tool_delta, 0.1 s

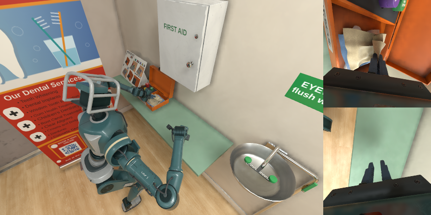R 110 812 563, 19 88 43, 36 -47 80, 20. L -103 858 1047, 62 64 45, 52 -77 38, 3. Base. Camera 935, -3 69 73, 100 4 0

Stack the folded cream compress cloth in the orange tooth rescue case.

R500500500 L500506500500500500535 B500500500
